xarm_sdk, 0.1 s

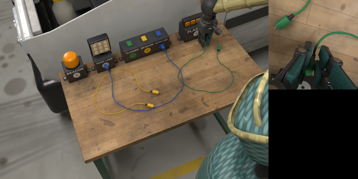R 684 -469 59, 4 -2 -100, 28 96 0, 15. Base. Camera 13 358 1148, 50 -28 -82, -60 -80 -9
arm.set_servo_cartesian([684.1, -468.9, 59.2, -179.8, 2.6, 164.0])
arm.set_gripper_position(116)
base.move(0.0, 0.0, 0.0)

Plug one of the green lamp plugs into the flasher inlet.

arm.set_servo_cartesian([696.0, -472.5, 58.7, -179.8, 3.0, 163.9])
arm.set_gripper_position(3)
